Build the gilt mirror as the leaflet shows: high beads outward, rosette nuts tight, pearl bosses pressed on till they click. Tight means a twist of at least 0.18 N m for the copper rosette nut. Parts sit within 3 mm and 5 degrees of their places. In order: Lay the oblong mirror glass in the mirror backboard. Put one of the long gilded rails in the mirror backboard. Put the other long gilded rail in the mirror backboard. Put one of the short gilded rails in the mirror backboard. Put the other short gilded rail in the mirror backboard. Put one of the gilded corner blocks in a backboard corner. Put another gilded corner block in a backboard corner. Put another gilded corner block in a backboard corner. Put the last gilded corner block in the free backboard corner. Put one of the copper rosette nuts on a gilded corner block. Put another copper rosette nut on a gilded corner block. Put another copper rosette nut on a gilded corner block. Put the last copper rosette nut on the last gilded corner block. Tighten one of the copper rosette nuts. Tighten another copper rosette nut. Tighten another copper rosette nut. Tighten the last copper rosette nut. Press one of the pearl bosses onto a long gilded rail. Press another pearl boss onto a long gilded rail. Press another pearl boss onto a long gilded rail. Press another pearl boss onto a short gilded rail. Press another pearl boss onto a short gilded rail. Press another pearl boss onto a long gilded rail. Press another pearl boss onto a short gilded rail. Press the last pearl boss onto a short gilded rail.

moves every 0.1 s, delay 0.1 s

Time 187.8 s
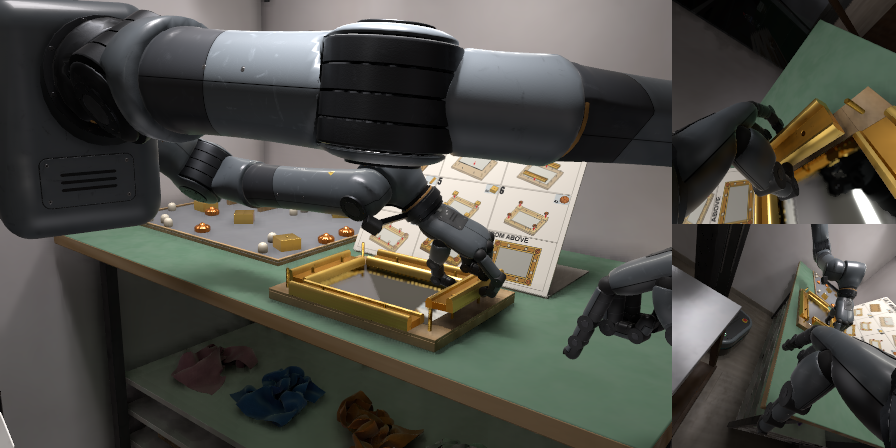C514 R574569399500600500438499579070t517487622i529605624m506543575r487540567e509504364 L551583488523593527414507551024t517481608i526427609m506455564r486457556e443547533

Lt502496499i499504499
Lm500500501r500500501
hold
L501500501498500501500
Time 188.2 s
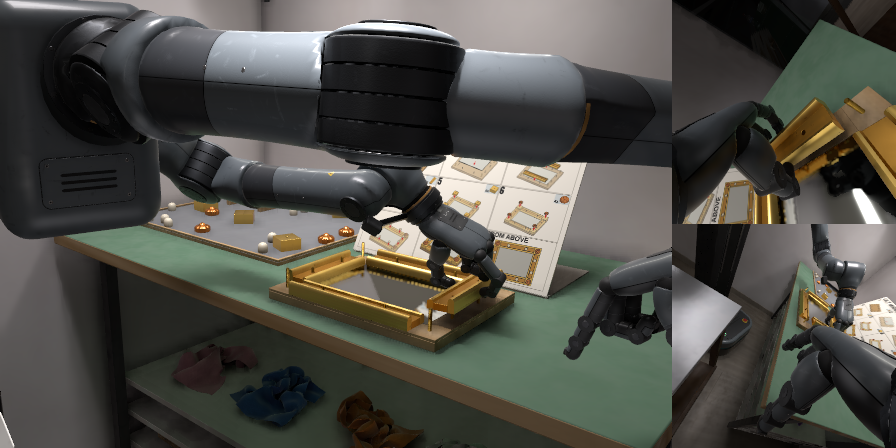C514 R574569399499600500438499579070t517487622i529605624m506543575r487540567e509504364 L551584488523593527414507551025t518481608i526426609m506455564r486457557e443547533

L502501502497500502500
L501503501
L500504500
L500503500
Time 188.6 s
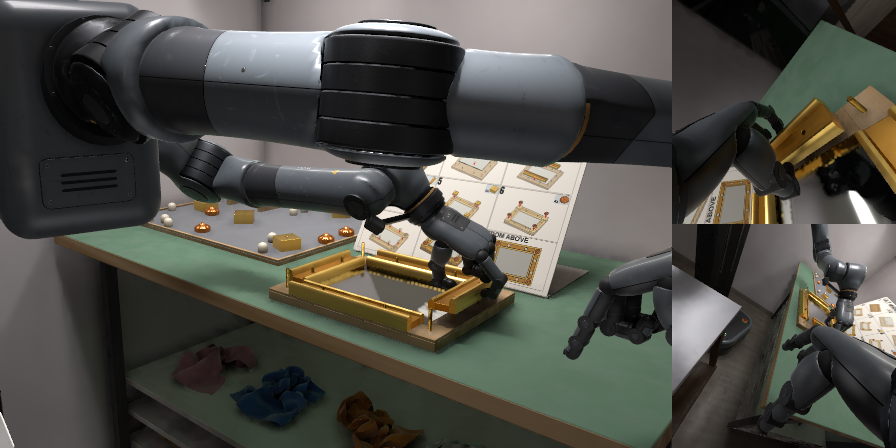C514 R574569399499600500438499579070t517487622i529605624m506543575r487540567e509504364 L552585488522594525414506551025t518481608i526426609m506455564r486457557e444547533

L500503500
L499503500
L500500500
Lt500494499i499506498m500500499
